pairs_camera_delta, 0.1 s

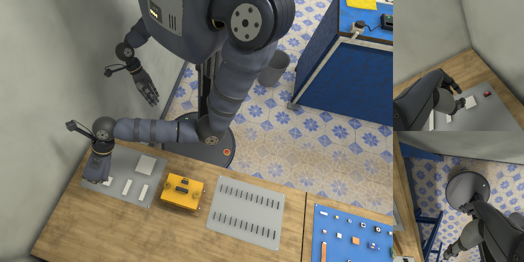R -193 -135 929, 62 79 3, -20 13 97, 96, tips 15 -12 123, 21 106 124, 4 106 125, -13 107 122, -28 104 102. L -353 149 748, -22 36 90, 27 -87 42, 3, tips 15 -33 124, 16 -59 125, 6 -44 73, -10 -41 65, -21 -39 59. Base. Camera 847, -1 -44 -90

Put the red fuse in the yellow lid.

R: position x=+0 y=+0 z=+0 rotation rx=+0.0 ry=+0.0 rz=+0.0 | L: position x=-51 y=+2 z=+32 rotation rx=+1.0 ry=-2.6 rz=+0.1 grip=+2 thumb thumb_x=+0 thumb_y=+2 thumb_z=+1 index index_x=+0 index_y=-3 index_z=+1 middle middle_x=+0 middle_y=+1 middle_z=+1 ring ring_x=+0 ring_y=+0 ring_z=+1 little little_x=+0 little_y=+0 little_z=+1 | base forward=+0 left=+0 turn_left=+0.0
